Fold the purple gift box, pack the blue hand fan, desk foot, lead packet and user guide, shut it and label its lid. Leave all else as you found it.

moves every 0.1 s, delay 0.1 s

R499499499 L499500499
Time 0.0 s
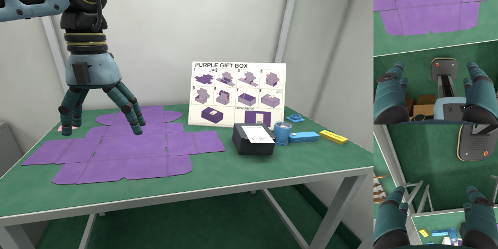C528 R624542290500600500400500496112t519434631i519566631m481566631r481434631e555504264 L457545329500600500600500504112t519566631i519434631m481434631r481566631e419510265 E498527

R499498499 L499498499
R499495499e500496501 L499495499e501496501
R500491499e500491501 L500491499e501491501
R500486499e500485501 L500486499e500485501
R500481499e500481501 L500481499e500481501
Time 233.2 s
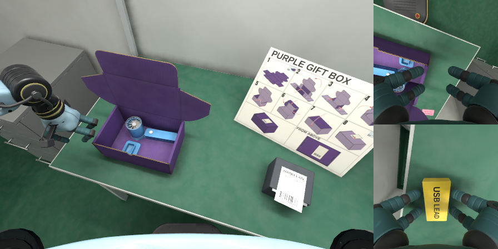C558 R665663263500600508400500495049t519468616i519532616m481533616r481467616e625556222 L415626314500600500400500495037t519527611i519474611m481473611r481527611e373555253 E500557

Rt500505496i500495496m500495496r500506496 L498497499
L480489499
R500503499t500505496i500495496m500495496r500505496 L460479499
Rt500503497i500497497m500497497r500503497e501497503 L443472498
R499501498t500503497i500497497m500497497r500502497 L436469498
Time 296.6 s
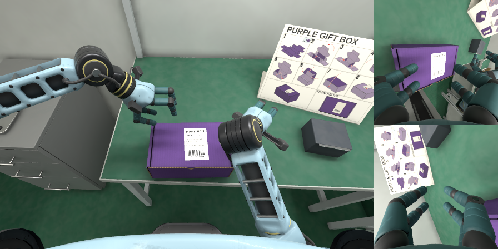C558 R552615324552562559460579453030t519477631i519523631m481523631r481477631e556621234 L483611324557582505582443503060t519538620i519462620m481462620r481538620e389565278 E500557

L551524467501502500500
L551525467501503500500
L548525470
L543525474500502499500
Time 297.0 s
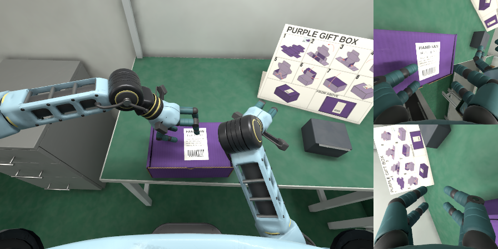C558 R552615324552562559460579453030t519477631i519523631m481523631r481477631e556621234 L499620314557582503582443501060t519538620i519462620m481462620r481538620e397570285 E500557

L535524481
L527522488
R500499499 L516518494
L507515497
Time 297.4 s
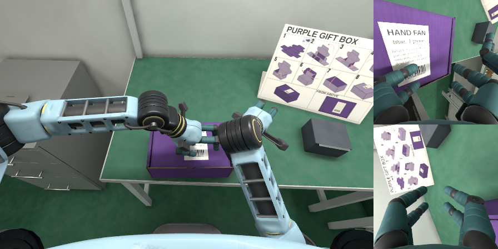C558 R552615324552562559460579453030t519477631i519523631m481523631r481477631e555621234 L512628307557582502582443500060t519538620i519462620m481462620r481538620e406576289 E500557

L502510498
L500504499
L500497500i500499500
L501491502500500500500
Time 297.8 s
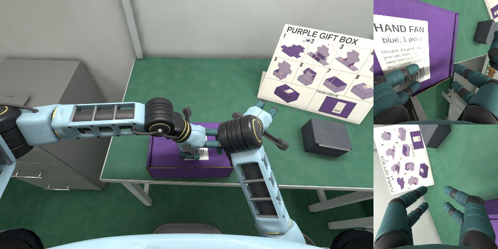C558 R552615324552562559460579453030t519477631i519523631m481523631r481477631e556621234 L514632306557582502582443500059t519538620i519463620m481463620r481538620e408578289 E500557

L501490506m500499500
L500493509
L500503508e501497502
L500509505
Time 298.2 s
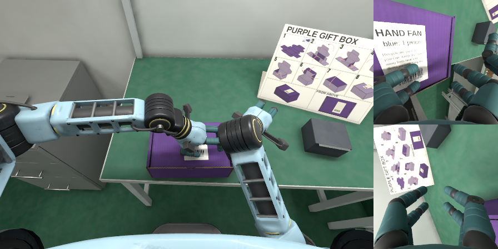C558 R552615324552562559460579453030t519477631i519523631m481523631r481477631e555621234 L514629308557582502582443500060t519538620i519462620m481462620r481538620e408577290 E500557

L500510502
L500505501
L499497500
L500491502
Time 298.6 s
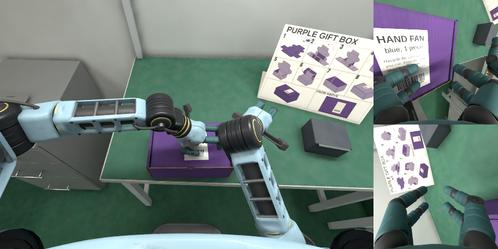C558 R552615324552562559460579453030t519477631i519523631m481523631r481477631e555621234 L514632310557582502582443500059t519538620i519463619m481463620r481538620e409577290 E500557

L500490505
L500494507
L500503507
L500509505
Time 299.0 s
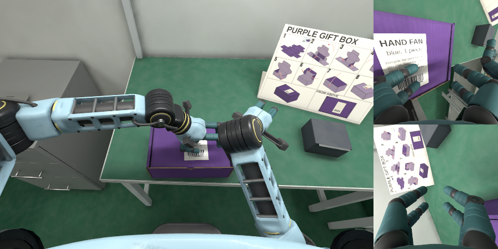C558 R552615324552562559460579453030t519477631i519523631m481523631r481477631e555621234 L514629311557582502582443500060t519538620i519462620m481462620r481538620e409576290 E500557

L500509502
L500505501
L500502507
L501501515
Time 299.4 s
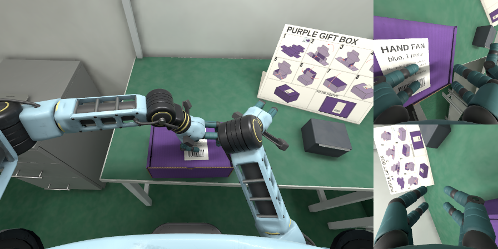C558 R552615324552562559460579453030t519477631i519523631m481523631r481477631e555621234 L514631313557582502582443500059t519538620i519463619m481463620r481538620e409577291 E500557

L501500522m500498501
L500500524i500497501
L500500522
L499498518i500496501m500497501
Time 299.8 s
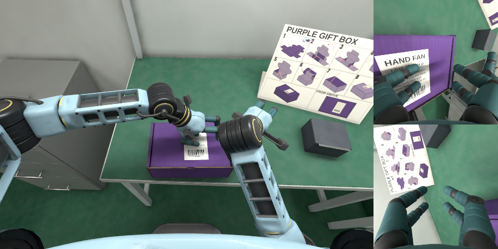C558 R552615324552562559460579453030t519477631i519523631m481523631r481477631e555621234 L514631319557582502582443500058t519538620i519464619m481464620r481538620e411576292 E500557

L498490512m500496501
L495480505i500495501
L486471500i500498501m500499500
L475467497i500501500
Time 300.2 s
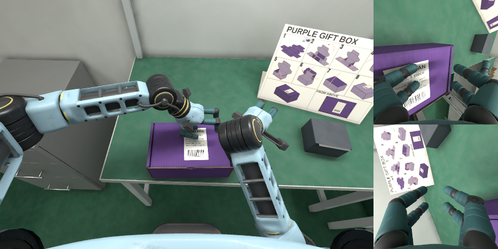C558 R552615324552562559460579453030t519477631i519523631m481523631r481477631e555621234 L513629324557582502582443500061t519538620i519461620m481461621r481538620e412575292 E500557

L462468496m500501500
L452472495
L447474495
L446476495
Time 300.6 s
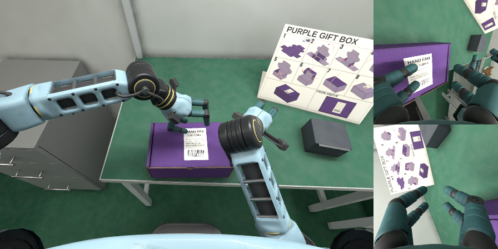C558 R552615324552562559460579453030t519477631i519523631m481523631r481477631e555621234 L504619323558582503582442500061t519538620i519461620m481461620r481538620e402570288 E500557

L450477495
L456480494
L470486495
L484493497
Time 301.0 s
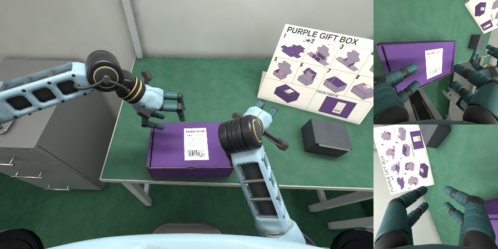C558 R552615324552562559460579453030t519477631i519523631m481523631r481477631e556621234 L485611321558582503582442500060t519538620i519462620m481461621r481538620e389566279 E500557

hold
hold
hold
hold
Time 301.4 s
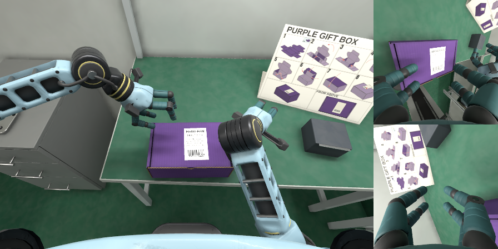C558 R552615324552562559460579453030t519477631i519523631m481523631r481477631e556621234 L481609321558582502582442500060t519538620i519462620m481461621r481538620e387565276 E500557

hold
hold
hold
hold
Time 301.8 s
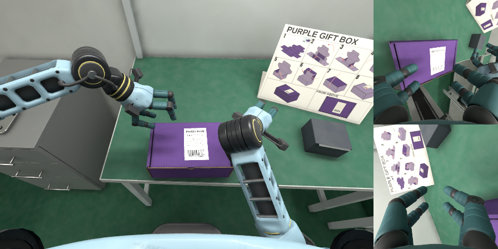C558 R552615324552562559460579453030t519477631i519523631m481523631r481477631e556621234 L481609321558582502582442500060t519538620i519462620m481461621r481538620e387565276 E500557

hold
hold
hold
hold
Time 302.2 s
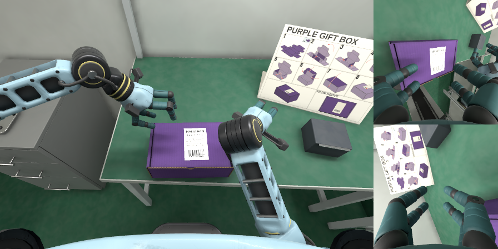C558 R552615324552562559460579453030t519477631i519523631m481523631r481477631e556621234 L481609321558582502582442500060t519538620i519462620m481461621r481538620e387565276 E500557

done
